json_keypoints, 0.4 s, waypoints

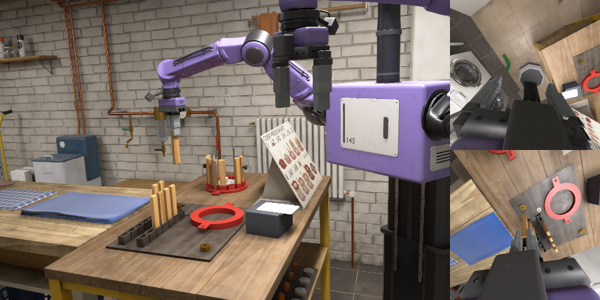R 464 -577 296, 1 1 -100, -35 93 0, 11. L 537 210 436, 0 0 -100, 0 -100 0, 94. Base. Camera 1006 772 494, -48 -86 -19, -87 49 -6
{"right": {"points": [463.3, -577.4, 415.5, 469.4, -590.9, 295.5, 458.5, -562.1, 295.6]}, "left": {"points": [537.0, 210.4, 555.8, 536.9, 153.4, 435.8, 536.8, 267.4, 435.8]}, "base": [0.0, 0.0, 0.000]}

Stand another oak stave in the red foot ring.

{"right": {"points": [294.2, -647.5, 419.2, 294.1, -656.9, 299.2, 294.2, -636.9, 299.3]}, "left": {"points": [536.4, 210.3, 556.1, 536.5, 153.4, 436.1, 536.4, 267.4, 436.1]}, "base": [-0.1, 0.0, 0.000]}
